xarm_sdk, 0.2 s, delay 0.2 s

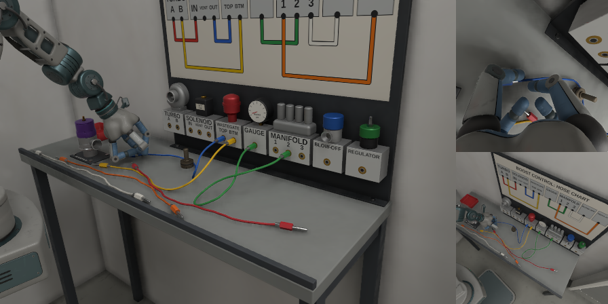R 527 249 20, 48 -10 -87, -8 -99 7, 34, tips 0 -32 157, 2 0 152, 0 20 124, -21 0 124. Base. Camera 60 -771 431, 57 74 -36, 78 -63 -5
arm.set_servo_cartesian([527.2, 249.0, 20.4, 175.1, -29.1, -2.1])
arm.set_gripper_position(179)
arm.move_thumb(0.0, -32.3, 157.0)
arm.move_index(1.5, 0.0, 151.6)
arm.move_middle(0.0, 20.4, 124.0)
arm.move_ring(-20.7, 0.0, 124.5)
base.move(0.0, 0.0, 0.0)

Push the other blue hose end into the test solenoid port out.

arm.set_servo_cartesian([508.3, 241.9, 22.0, 174.0, -26.4, 14.7])
arm.set_gripper_position(177)
arm.move_thumb(0.0, -32.3, 158.0)
arm.move_index(1.4, 0.0, 151.6)
arm.move_middle(0.0, 21.2, 124.7)
arm.move_ring(-20.5, 0.0, 123.9)
base.move(0.2, 0.0, 0.0)
